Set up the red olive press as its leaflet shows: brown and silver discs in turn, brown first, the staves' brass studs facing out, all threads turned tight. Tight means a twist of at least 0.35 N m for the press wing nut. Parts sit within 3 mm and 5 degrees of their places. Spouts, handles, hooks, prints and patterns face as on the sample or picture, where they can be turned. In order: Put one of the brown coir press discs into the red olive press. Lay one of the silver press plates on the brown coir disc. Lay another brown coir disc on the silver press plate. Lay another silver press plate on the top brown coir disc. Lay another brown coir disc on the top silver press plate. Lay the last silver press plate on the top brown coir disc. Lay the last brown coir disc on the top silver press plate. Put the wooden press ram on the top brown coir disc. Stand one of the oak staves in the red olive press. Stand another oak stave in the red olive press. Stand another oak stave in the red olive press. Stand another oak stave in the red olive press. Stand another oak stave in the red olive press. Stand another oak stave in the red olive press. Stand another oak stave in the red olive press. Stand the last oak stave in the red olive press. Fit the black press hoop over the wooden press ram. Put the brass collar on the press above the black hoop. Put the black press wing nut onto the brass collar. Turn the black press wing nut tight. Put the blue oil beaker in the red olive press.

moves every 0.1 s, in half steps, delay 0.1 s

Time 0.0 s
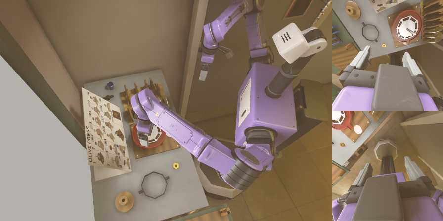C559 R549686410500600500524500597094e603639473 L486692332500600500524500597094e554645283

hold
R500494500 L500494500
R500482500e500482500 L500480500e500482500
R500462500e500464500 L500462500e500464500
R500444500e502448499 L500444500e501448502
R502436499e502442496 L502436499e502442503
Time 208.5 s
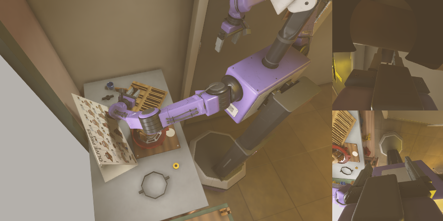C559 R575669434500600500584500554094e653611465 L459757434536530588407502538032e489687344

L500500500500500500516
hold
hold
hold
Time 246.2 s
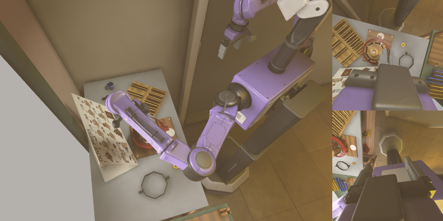C559 R576669424500600500580500560094e652611460 L488701349548586515529500404008e528667292

L498630494499504503500
L499608498
L500580500
L500544500
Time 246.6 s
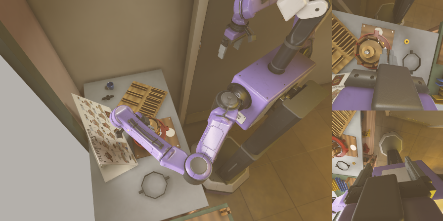C559 R576669424500600500580500560094e652611460 L488723348549586513526500403008e529677291

L500520500
hold
hold
hold
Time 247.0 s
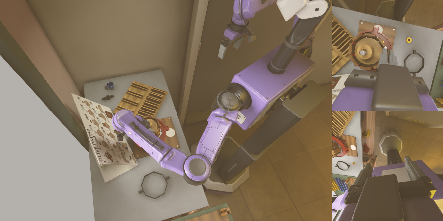C559 R576669424500600500580500560094e652611460 L488729348548587513526500403008e529680291

L497506507
L493512511498502501500
L493522511
L497528507
L499530503
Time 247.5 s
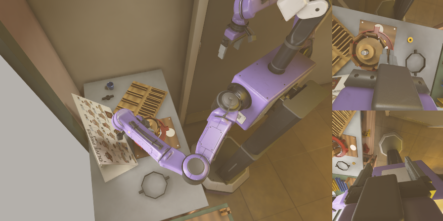C559 R576669424500600500580500560094e652611460 L487731349548587512525499403008e527680292

L500526500
L500516500
hold
L500502500
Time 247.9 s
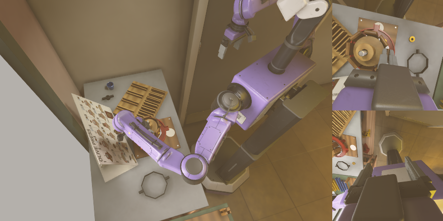C559 R576669424500600500580500560094e652611460 L487735350548587512525499403008e527682293

hold
hold
L500500500500500500516
hold
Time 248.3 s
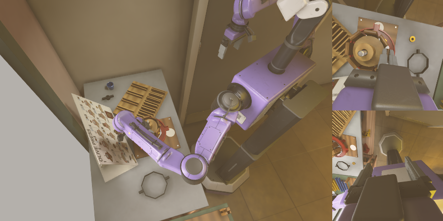C559 R576669424500600500580500560094e652611460 L487736350548587512525499403009e527682293

hold
hold
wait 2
L502482499
L501464497
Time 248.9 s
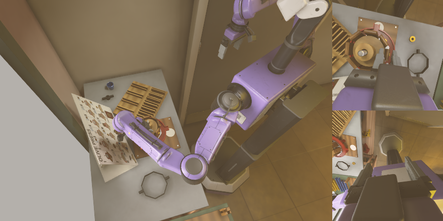C559 R576669424500600500580500560094e652611460 L487736350548587512525499403024e527682293

L495448477499496503500
L490446454499494506500
L482466419496490509500
L476494395496490512509
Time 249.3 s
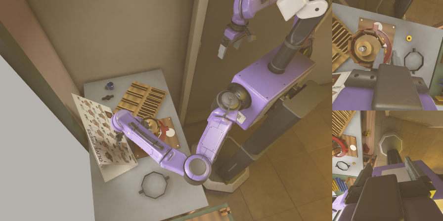C559 R576670424500600500580500560094e652611460 L485728345546588513527500404024e529680291

L472526378494488513500
L470544374494488513500
L471556376494488513500
L472560381494488513500e535554495
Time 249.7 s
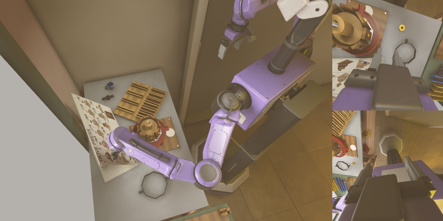C559 R576669424500600500580500560094e652611460 L481731325538591513534499406033e537681288

L474566384494488513500e529564501
L475570386494490513500e523570507
L475578390494490513500e515562509
L477586396494490513500e509554511
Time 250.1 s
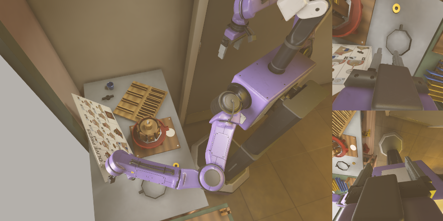C559 R576669424500600500580500560094e652611460 L476742306531594513540500408033e542691287

L478596410496492512500
L482602426495494510500
L486590452495496508500
L492570477
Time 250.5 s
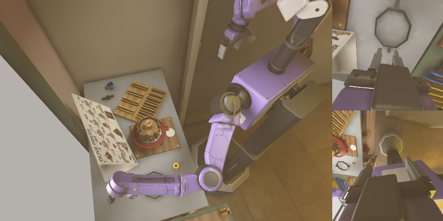C559 R576669424500600500580500560094e652611460 L473758291525596513545500411033e543700290

L497542492
hold
hold
hold
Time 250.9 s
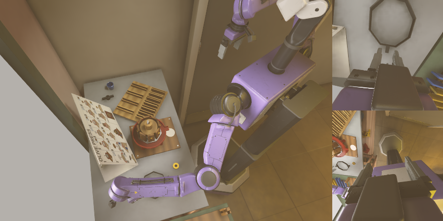C559 R576669424500600500580500560094e652611460 L472766289523597512545500411033e543705292

hold
hold
L497514499e498514508
L499528498
L499538498
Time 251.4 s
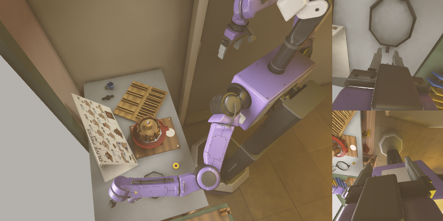C559 R576669424500600500580500560094e652611460 L472767289523597511545500411033e543705292

L500538500
L500528500
hold
hold
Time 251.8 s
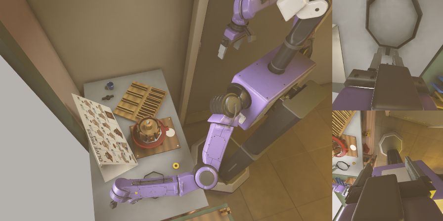C559 R576669424500600500580500560094e652611460 L472772289523597511545500411033e542709294

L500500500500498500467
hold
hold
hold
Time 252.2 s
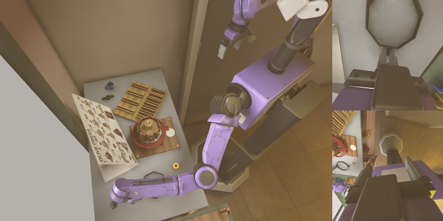C559 R576669424500600500580500560094e652611460 L472773289523597512546500411010e542709294

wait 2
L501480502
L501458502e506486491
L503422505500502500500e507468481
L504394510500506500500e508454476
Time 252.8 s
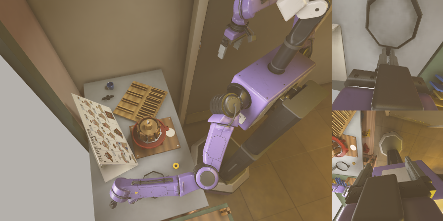C559 R576669424500600500580500560094e652611460 L472769289523597511546500411011e542708293

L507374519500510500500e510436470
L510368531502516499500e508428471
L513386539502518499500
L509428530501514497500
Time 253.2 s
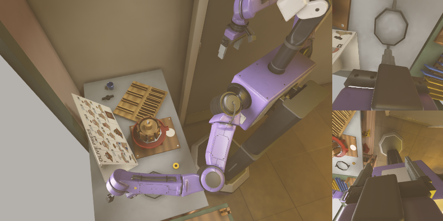C559 R576669424500600500580500560094e652611460 L473748292523597510541500409000e544699289

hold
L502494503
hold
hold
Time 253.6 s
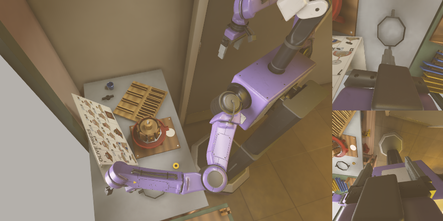C559 R576669424500600500580500560094e652611460 L474742295524597509536500407000e545693287

hold
L499512498498498504500
L497528492495496510533
L494556483491492520500
